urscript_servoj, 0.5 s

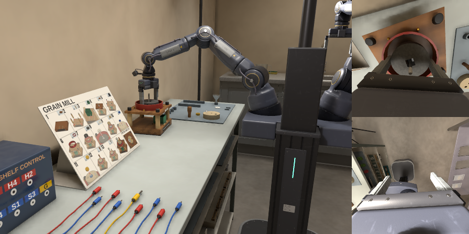R joints -7 9 15 84 -21 95 22, 402 -189 400, 0 0 -100, 0 -100 0, 110. L joints 79 35 -46 67 35 70 -49, -63 725 147, 0 0 -100, 96 -27 0, 99. Torso joints 590. Base. Camera -1413 76 474, 90 33 -27, 35 -94 0
servoj([-0.1263, 0.1630, 0.2703, 1.4664, -0.3650, 1.6537, 0.3921]) # right
rq_move(0) # right
servoj([1.3852, 0.6122, -0.8038, 1.1657, 0.6165, 1.2256, -0.8508]) # left
rq_move(26) # left
set_torso([0.590])
set_base([0.000, 0.000, 0.0000])

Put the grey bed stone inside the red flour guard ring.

servoj([1.3868, 0.6179, -0.8002, 1.1700, 0.6194, 1.2171, -0.8535]) # left
rq_move(53) # left
set_base([0.000, 0.000, 0.0001])
